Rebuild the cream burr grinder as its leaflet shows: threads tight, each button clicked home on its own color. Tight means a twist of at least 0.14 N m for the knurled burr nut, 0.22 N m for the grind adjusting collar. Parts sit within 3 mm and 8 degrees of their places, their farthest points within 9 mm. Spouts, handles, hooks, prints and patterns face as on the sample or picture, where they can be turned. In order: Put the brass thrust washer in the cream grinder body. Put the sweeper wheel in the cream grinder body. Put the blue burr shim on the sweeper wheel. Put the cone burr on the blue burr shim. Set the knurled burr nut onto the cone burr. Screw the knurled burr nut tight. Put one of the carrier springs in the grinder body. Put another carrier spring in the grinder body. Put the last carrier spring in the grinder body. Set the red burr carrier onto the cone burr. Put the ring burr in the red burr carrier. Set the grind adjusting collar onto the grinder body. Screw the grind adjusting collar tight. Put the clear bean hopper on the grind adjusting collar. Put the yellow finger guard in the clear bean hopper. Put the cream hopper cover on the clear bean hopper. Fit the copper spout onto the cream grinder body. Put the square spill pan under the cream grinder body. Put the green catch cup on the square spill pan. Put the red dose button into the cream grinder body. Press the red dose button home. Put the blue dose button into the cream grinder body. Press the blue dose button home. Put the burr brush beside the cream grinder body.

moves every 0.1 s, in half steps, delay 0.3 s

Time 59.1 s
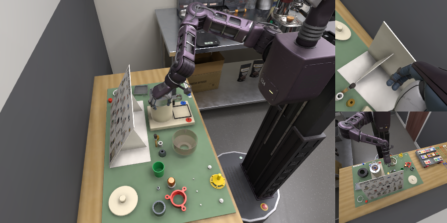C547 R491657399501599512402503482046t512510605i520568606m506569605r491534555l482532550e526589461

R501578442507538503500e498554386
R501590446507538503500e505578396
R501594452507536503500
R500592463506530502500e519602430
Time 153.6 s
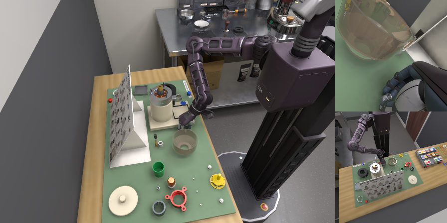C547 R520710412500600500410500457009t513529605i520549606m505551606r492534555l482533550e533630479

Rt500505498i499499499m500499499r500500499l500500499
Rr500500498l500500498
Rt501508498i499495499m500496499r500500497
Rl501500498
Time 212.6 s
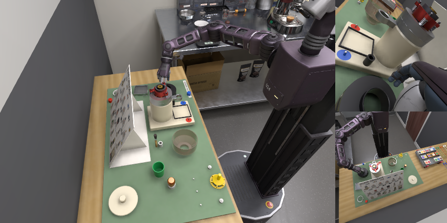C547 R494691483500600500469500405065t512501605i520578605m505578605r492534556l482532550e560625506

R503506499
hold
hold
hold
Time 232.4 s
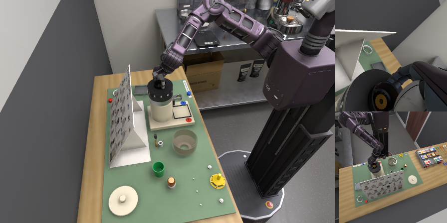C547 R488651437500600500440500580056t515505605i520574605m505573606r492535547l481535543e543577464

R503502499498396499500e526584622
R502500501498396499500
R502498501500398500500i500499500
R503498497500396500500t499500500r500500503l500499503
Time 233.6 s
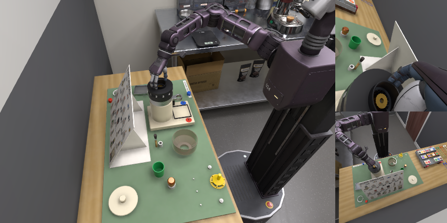C547 R488651437500600501452501412061t513502605i520576606m505577606r492533552l482533548e550602496

Rr500501501l500500501
Rr500501502
R503498499502500501500
Rt500503500i500496500m500495500
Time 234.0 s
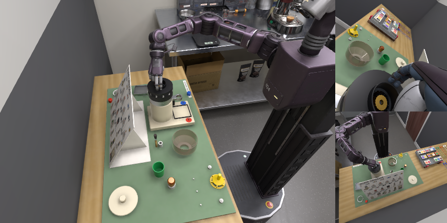C547 R488651437500600500495500400061t513502605i520576606m505577606r492533554l482533549e545606491

hold
R503500499500502500500t500503500i500496500
R503498499500504500500t500498500i500496500
Ri500501500m501500499
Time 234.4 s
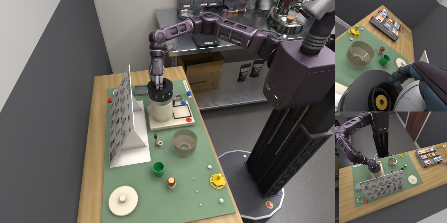C547 R488651437500600500495500400058t513503605i520574606m505574606r492534556l482533550e545606491

R503498499500504500500t501511500i500496500m500494499r500500499
R503500499500508500500t501524498i499490500m500488498r500500497l501500498
R503498499500516500500t502532495i499485499m500484497
R503498499500532500500
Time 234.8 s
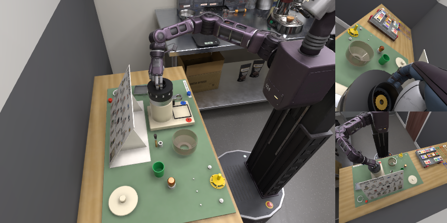C547 R488651437500600500493500400058t513502605i520573606m505573606r492534556l482533550e545606491

R501498498502564501500t502530494i499484498m500483496r500500498l500500498e528474531
R503500499502592501500r500500498
R503498499501600503500m499483496r500500498l500500498
R502498501499598502500r500500498l501501498
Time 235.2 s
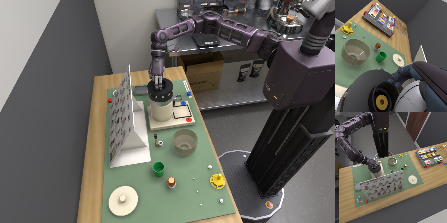C547 R488651437500600500476500403052t512506605i521571606m506572605r492534553l482533548e548604495

R502498501500596500500e506478501
R502498501500598500500t504529495r500500498l500501498e493496491
R502498501502604501500
R503498499501610503500e469480454
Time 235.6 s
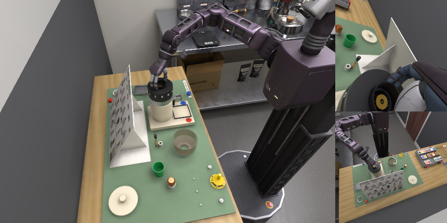C547 R488651437500600500421500438052t512507605i521571606m506572605r492534550l483534545e553597498

R503498499502614501500i497484498r499501499l500501499e462462432
R503498497502616501500e461436403
R505498498502618501500e467420379
R504498500502618501500e476420363
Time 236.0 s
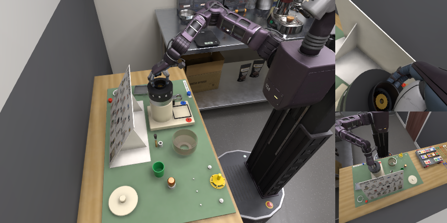C547 R488652437500600500400500505052t514507605i521571606m506572605r492534549l482534544e547593490

R504496500502606501500t501529494r500501499e483440371
R505496498502564501500
R505496498502524501500
hold
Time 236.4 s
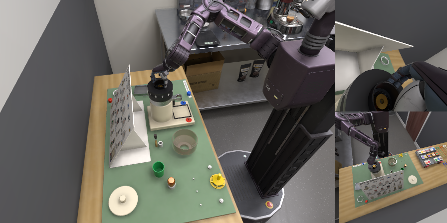C547 R488652437500600499434501575052t514506605i520571605m505572605r491535548l482535543e542579465

hold
R505496498501496498500t500527496i499486499m500485497r500501499
R505496498501488498500t500512499i500494500m500493499
R505496498500456500500t500499500i500501500m500501500r500499500e513490530
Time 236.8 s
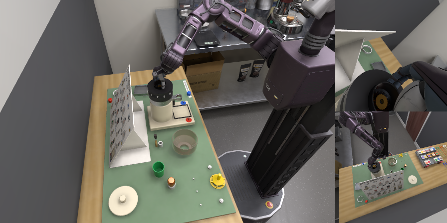C547 R488652437500600500449500586052t514506604i520571605m505571605r492535547l482535543e542578462

R505496498500420500500t499497500i500502500m500502500r500499500
R506498496501398498500t499496500i500504500m500504500e524524602
R504500495501396498500t499495500i500505500m500505500r500500502l500499501e519568623
R502500496500396500500t499498500r500499503l500498504e523592625
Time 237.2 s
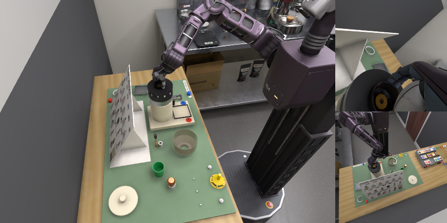C547 R488652437500600500434500575055t515505604i520573605m505573605r492535547l482535543e544576468

R500500500500398500500t499500500r500499506l500499503
R502498501500396500500i500498500m500499500l500499502
R503498499498396499500m500498500l500500501
R503500499498400499500t499501500r500500502l500500501
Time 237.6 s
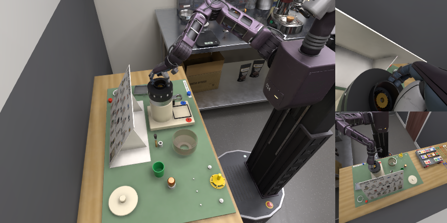C547 R489651437501600500401501512065t514501605i520578605m505578605r492534550l482534545e549590490

R501500498498402499500r500500502l500500501
R501500498500402500500l500500501e492550508
R501500498500402500500l500500501
R501500498500398500500l500500501
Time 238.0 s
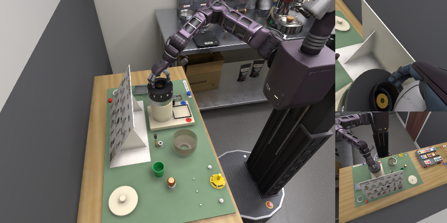C547 R489651437501600500416501445062t513502604i520576605m505577605r492534554l482534547e553596498

R502500496500396500500l501499503
R504498495497424501500e465516459
R504498495497462501500l501500501
hold
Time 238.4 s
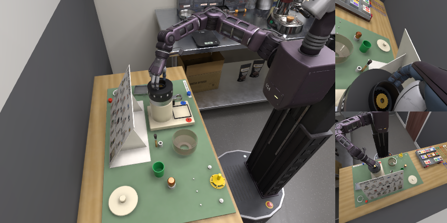C547 R488651437501600501470501405062t512502604i520576605m505576605r492534555l481533548e547605493

hold
hold
R501500498502502501500t500505500i500496500m500495500
R500500500502504501500
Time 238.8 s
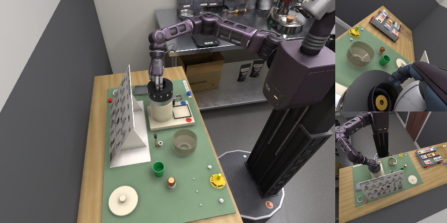C547 R489651437500600499495499400062t512502604i520576605m505576605r492534555l482533550e545606491

Rt500505500i500496500m500495500
R503498499500504500500t500499500i500496500m501500500
R503498499500504500500t500506500i499497500m500496499
R503498499500506500500t501519499i499492500m500491499r500500498l500500498
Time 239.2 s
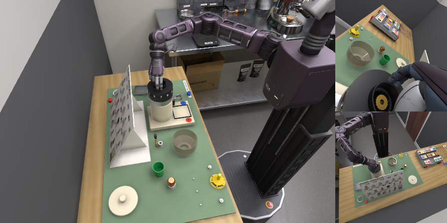C547 R488652437500600500494500400056t513504604i520573605m505573605r492534555l482533550e545606491

R503498499500516500500t502531495i499487499m499486497
R503498499500530500500t503531495i499485499m500485497r500500497l500500498
R503498499502562501500t503532494i498484498m500483496l500500498
R503498499502590501500r500500498e536464537
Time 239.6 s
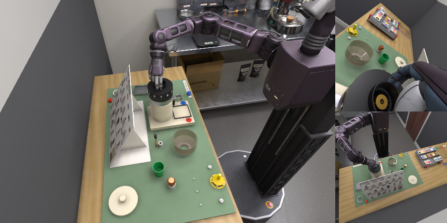C547 R488652437500600500490500400053t512506605i520572605m505572605r492534554l482533549e546605492

R503498499499600502500r500500498l501500498
R503498499499596502500r500500498
R503498499500594500500e508476501
R503498499500598500500r500500498l500500498e494498493
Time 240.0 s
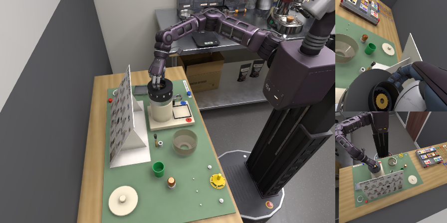C547 R488652437500600501446501416052t512507605i520572605m505572605r492534551l482533546e552600498

R503498499499604502500
R503498499501610503500e471484457
R503498499502616501500e462462432
R503498497500618500500r500501499l500501499e459440407
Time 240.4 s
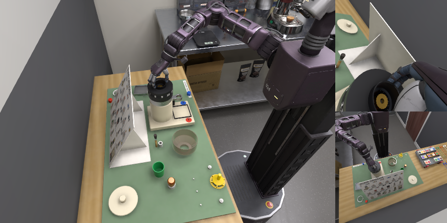C547 R488652437501600500406501466052t512507605i520572605m505572605r492534549l483533544e551597496

R503498497500616500500e466422386
R504498500502618501500e474422367
R504496500504608502500e484438369
R505496498502568501500r499501499l500501500
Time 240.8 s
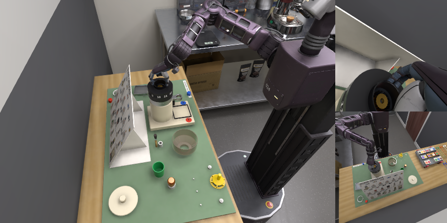C547 R488652437501600499409501542052t513507605i520572605m505572605r492534548l482534543e544586479

Re498486464
R504496500500504500500
hold
Rt501530494m500485497r500501500
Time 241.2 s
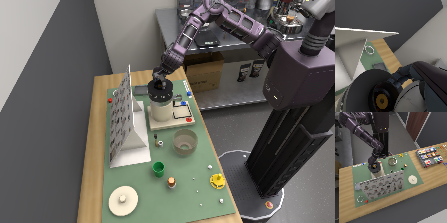C547 R488652437501600500449500586052t513507605i520572605m505572605r492535547l482535543e542578462

Rt500515499i499493500m500492499
R503496497499494502500t500499500i500501500m500500501r500499500
R503496497499468502500t500498500i500502500m500502500r500499500
R503496497500432500500t500496500i500504500m500504500
